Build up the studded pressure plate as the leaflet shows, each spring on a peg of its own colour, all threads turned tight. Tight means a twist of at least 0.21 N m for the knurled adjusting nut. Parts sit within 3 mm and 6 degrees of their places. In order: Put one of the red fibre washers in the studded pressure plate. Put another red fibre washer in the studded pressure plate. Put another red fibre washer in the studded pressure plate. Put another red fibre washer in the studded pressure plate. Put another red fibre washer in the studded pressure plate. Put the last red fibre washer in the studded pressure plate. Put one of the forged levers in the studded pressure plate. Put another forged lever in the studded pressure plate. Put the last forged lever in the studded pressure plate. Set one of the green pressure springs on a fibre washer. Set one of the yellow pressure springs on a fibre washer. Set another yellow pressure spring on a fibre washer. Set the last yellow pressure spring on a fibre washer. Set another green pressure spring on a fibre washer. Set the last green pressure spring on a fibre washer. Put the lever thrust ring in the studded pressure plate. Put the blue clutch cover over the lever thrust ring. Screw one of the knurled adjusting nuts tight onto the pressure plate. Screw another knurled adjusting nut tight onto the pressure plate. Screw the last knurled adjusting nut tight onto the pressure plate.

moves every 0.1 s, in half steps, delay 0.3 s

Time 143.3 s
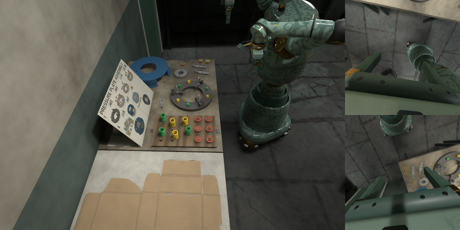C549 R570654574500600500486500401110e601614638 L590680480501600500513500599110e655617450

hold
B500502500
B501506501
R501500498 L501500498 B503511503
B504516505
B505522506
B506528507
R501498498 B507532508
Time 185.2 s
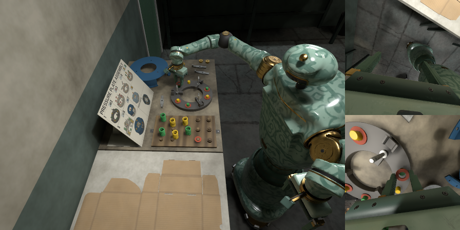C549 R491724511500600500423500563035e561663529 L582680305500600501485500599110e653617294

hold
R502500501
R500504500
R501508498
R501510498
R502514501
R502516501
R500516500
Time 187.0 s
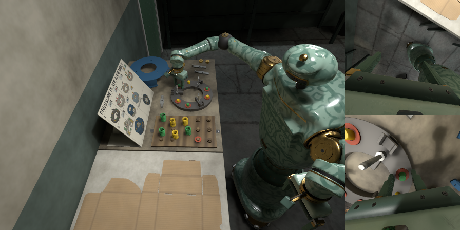C549 R491729511500600500423500563046e561665529 L582680305500600501485500599110e653617294

R501470498
R503446493
R505426483500500500503
R509418463500498500500e500462496
R512422440500496500500
R518442421500486500500
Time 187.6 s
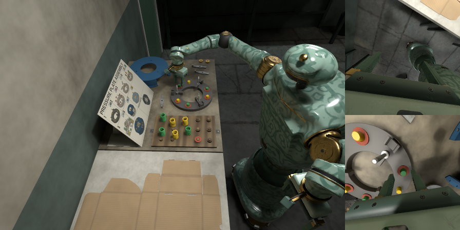C549 R491718509499600500423500563049e561661529 L582680305500600500485500599110e653617294

R522464407501474498500
R523480401501472498500
R522492396500474500500
R525504395498476499500
R524508397498478499500
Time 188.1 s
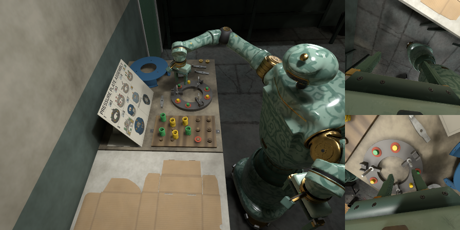C549 R496704486499600501413499550049e558654525 L582680305501600500485500599110e653617293

R523510399498478499500
R524510397498478499500
R522510396498480499500
R522510396498480499500
R524512397500478500500
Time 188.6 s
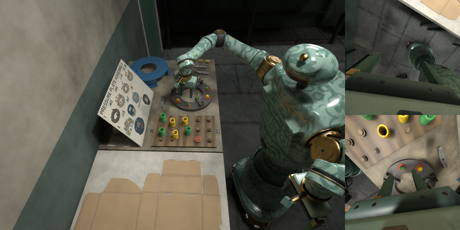C549 R502706458500600501405500530049e547653515 L582680305500600500485500599110e653617293

R524512397499478502500
R523514399497476501500
R523518399498474499500
R523526401498474499500
R519536408498478499500
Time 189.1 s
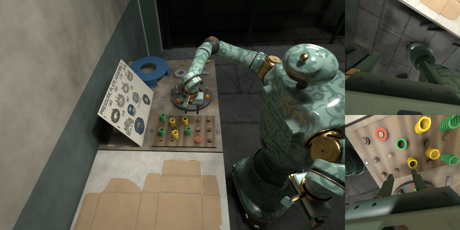C549 R509710429499600501400499509049e536653496 L582680305500600500485500599110e653617293

R516546426498488499500
R511554448
R505548474499500502500
R502532494
R501514503
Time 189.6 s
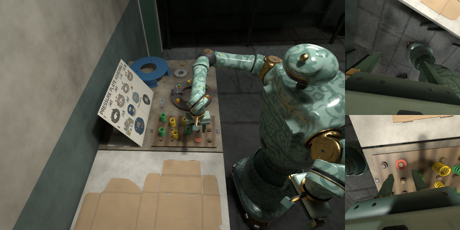C549 R513721407500600500400500494049e529659477 L582680305500600500485500599110e653617293

R499504502
hold
hold
hold
R502506501
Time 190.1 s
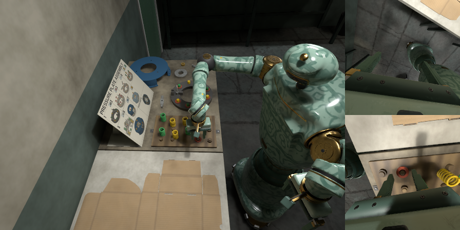C549 R513726406500600500400500494049e529662476 L582680305500600501485500599110e653617293

R500514500
R500518500
R499516502
R499510502
hold
hold
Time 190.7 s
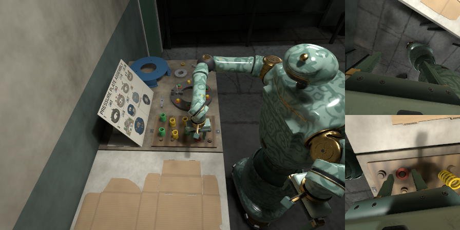C549 R513729406500600500400500494049e529664476 L582680305500600501485500599110e653617293

R503498499500500500478
hold
hold
hold
R499498502
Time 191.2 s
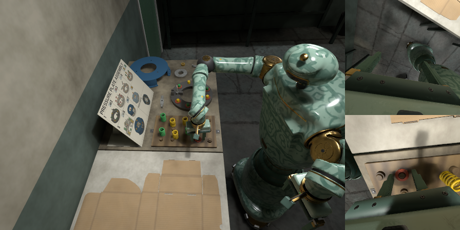C549 R513730406500600500400500494035e529664476 L582680305500600501485500599110e653617293

R499486502
R501470503
R501446513
R499426528
R497426553
R497438579
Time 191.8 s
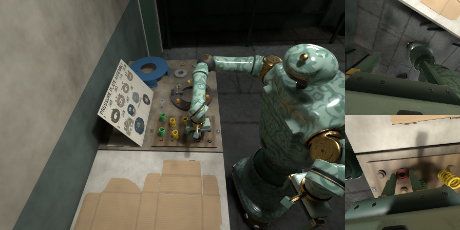C549 R513725407500600500400500494035e529660478 L582680305500600501485500599110e653617293

R496454596
R495470604
R493484608
R495492609
R494496611
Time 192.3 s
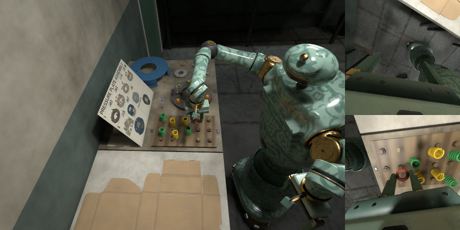C549 R512708426499600499400499494035e537651497 L582680305500600501485499599110e653617293

R494500611
R494500611
R494500611
R494500611
R494500611
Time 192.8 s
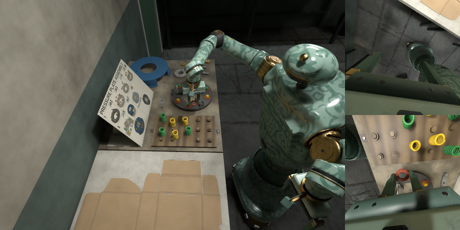C549 R510707456500600499400500494035e552653519 L582680305500600501485499599110e653617293

R492500612
R492502612
R492506610
R494514611
R494526606
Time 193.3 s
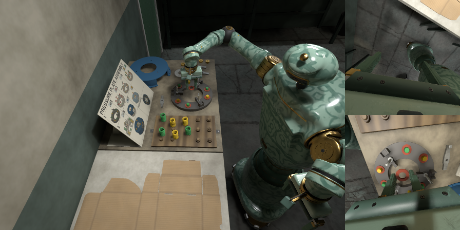C549 R509706486500600499400500494035e567657532 L582680305500600501485499599110e653617293

R494538600
R495554578
R496564550
R498554525
R501536509
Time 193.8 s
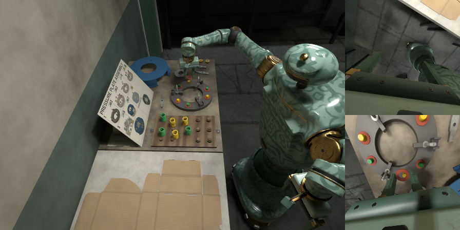C549 R507713514500600499400500494035e576663537 L582680305500600501485499599110e653617293

R502518501
hold
hold
hold
hold
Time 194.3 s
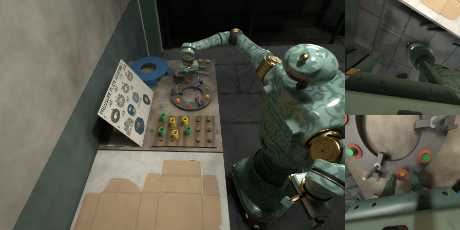C549 R507724518500600500400500494035e577665537 L582680305500600501485500599110e653617293

R500500500
R500502500
R501506498
R501510498
R502514501
R502518501
R500518500
R500514500
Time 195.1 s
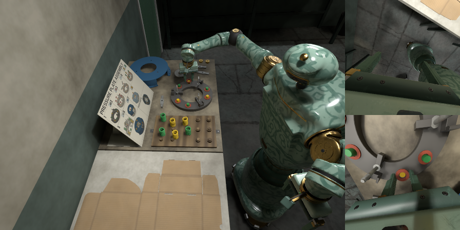C549 R507726518500600500400500494035e577665537 L582680305500600501485500599110e653617293

hold
hold
R500500500
R500500500
R500500500500500500511
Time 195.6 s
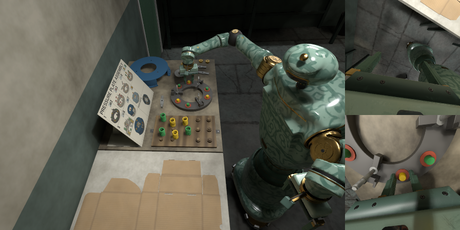C549 R507729518500600500400500494035e577666537 L582680305500600501485500599110e653617293

hold
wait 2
R500496500
R500486500
R502474501
R508456508
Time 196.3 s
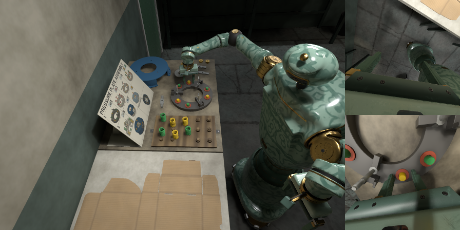C549 R507729518500600500400500494046e576666537 L582680305500600501485500599110e653617293

R513444514500500500494
R516452518500504500500
R516470518500510500500
R516484520500530500500
R516488520500550500500
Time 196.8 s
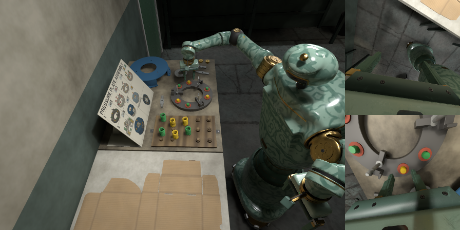C549 R509719520499600500400499494040e580665538 L582680305500600501485500599110e653617293

R519490521500564500500
R522494525500570500500
R525496528501572498500
R526498531501572498500
R527502533500572500500e530518506
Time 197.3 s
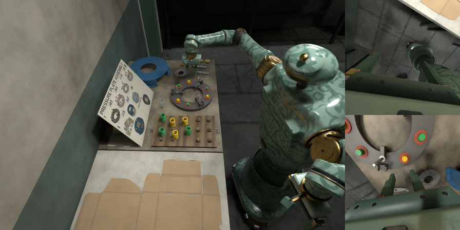C549 R513715526499600500406499535040e586666540 L582680305500600501485500599110e653617293

R531504535500572500500e533522505
R528504536500572500500e531522504
R527506533500572500500e527518503 Le501500503
R528510531500572500500e526516500
R525510528500572500500e523516501
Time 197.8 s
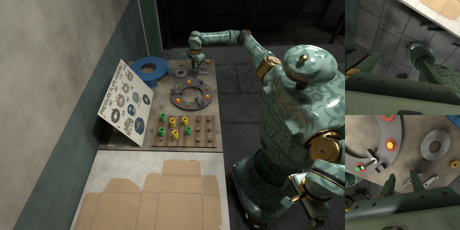C549 R521715535500600500451500587040e594671542 L582680305500600501485500599110e653618294

R522510525500570500500e517514501
R519510521501564498500e515514500
R516510518501548498500
R513512516502528501500
R516526520502512501500
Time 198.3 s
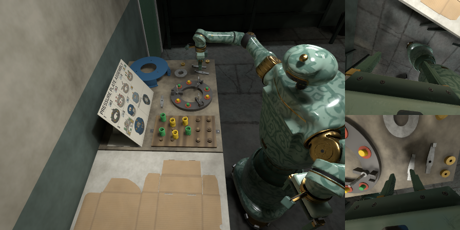C549 R528718543500600499517501599040e600676542 L582680305500600500485500599110e653617294

R519540521500504500500
R513538514
R505528504
R500514500
hold
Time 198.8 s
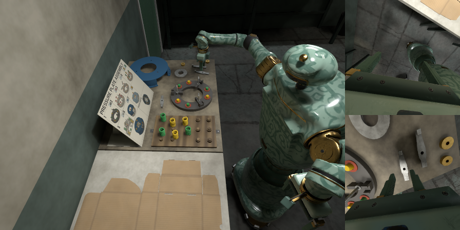C549 R532725548500600500536500593040e604679542 L582680305500600501485500599110e653617294

hold
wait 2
R500504500
R500512500
R501522498
R501526498
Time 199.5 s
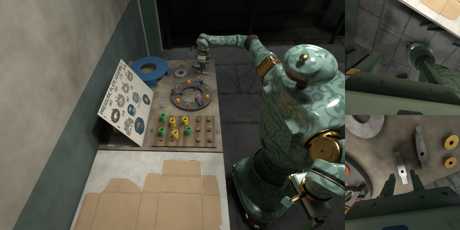C549 R532729548500600500536500593040e604679542 L582680305500600501485500599110e653617294

R502522501
R502514501500500500460
R501508498
hold
R500500500
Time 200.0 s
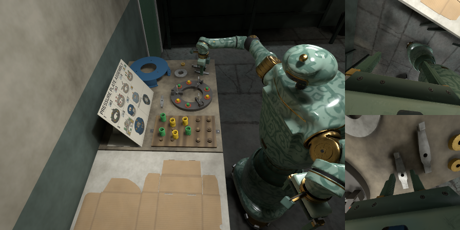C549 R532734548500600500536500593039e605680542 L582680305500600500485500599110e653617294

R500498500
R500488500
R501472498
R497452486
R495440476500498500500
R494450473500490500500
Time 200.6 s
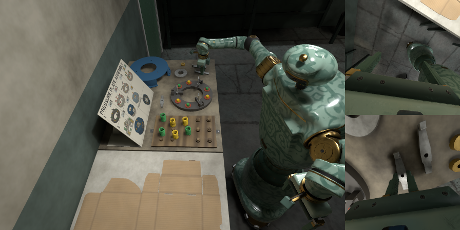C549 R532733548500600500536500593022e605679542 L582680305500600500485500599110e653617294

R492464473500478500500
R491464466500456500500
R490460457500438500500
R486458446500428500500
R485460439498426499500
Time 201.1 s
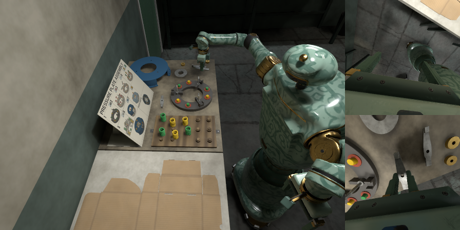C549 R530721541500600500523500597022e602675543 L582680305500600500485500599110e653617294

R484462436499426497500
R484464436500426500500
R485470439500426500500
R487476449500430500500
R490484463498446499500
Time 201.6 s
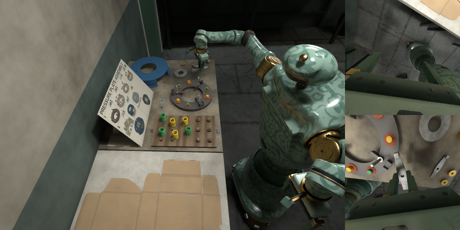C549 R526710526500600500456500590022e594670542 L582680305500600500485500599110e653617294

R495490472498464499500
R495498472500482500500
R493504471
R495514481
R499520493
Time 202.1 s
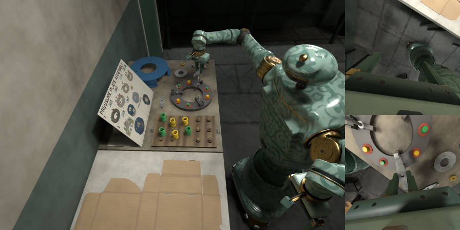C549 R523705514500600500417500556022e588667541 L582680305500600500485500599110e653617294

R502514501497500501500
hold
hold
hold
hold
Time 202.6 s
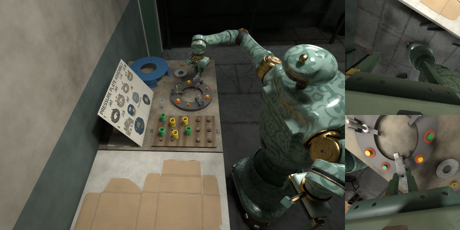C549 R522709511500600499417500556022e587667541 L582680305500600500485500599110e653617294

R500500500
R500504500
R500510500
R500514500
R502524501
R503536499
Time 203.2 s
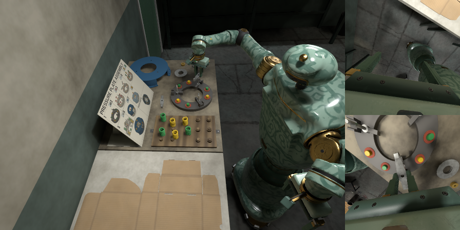C549 R522710511500600499417500556022e587667541 L582680305500600501485500599110e653617294

R502544501
R501548503
R502538501501500503500
R502526501
R502512501
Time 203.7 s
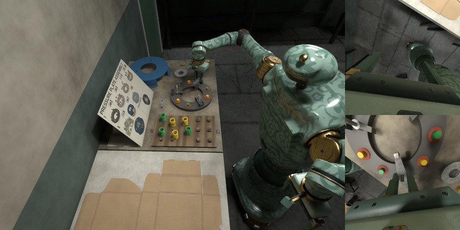C549 R522721511500600499417500556022e588668541 L582680305500600501485500599110e653617294

hold
hold
R502500501500500500510
hold
hold
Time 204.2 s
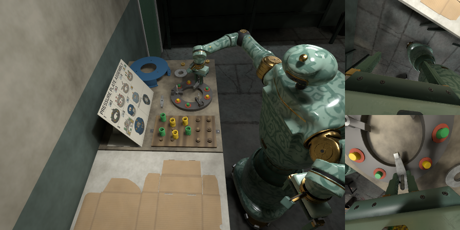C549 R522725511499600500417499556022e589669541 L582680305500600501485500599110e653617294

hold
R500496500
R500488500
R500474500
R500450500
R500430500
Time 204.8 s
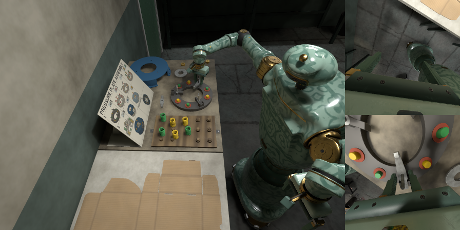C549 R522724511499600500417499556032e589669541 L582680305500600500485500599110e653617294

R502418501
R501414503501502498508
R502432512501504498500
R503456523500510500500
R505484544500526500500
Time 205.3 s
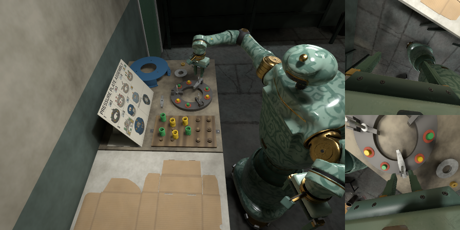C549 R522705511499600500417499556040e587667541 L582680305500600500485500599110e653617294

R508506562500544500500
R509524576500554500500
R509536586500558500500
R512542590501558498500
R514542591501558498500e524518504 Le500500500
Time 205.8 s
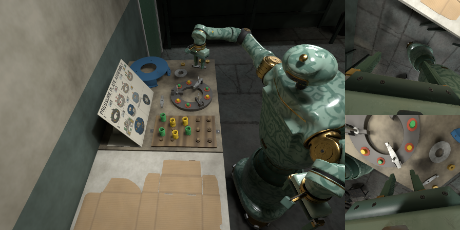C549 R524702525499600499438500578040e592668542 L582680305500600501485500599110e653617294

R511542592502558501500
R509540591502558501500
R512542590502560501500
R510544585502558501500
R508550569500544500500
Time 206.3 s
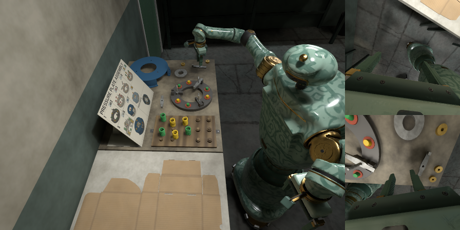C549 R527713550500600500489500599040e598671543 L582680305500600501485499599110e653617294

R505552545500528500500
R503542523
R501528507502502501500
R500514500
hold
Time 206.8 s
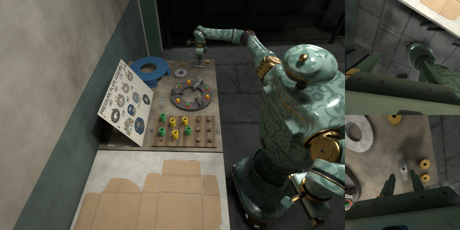C549 R529726566500600499525501597040e598672542 L582680305500600501485500599110e653617294

R500500500
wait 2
R500504500
R500512500
R500522500
R501528498
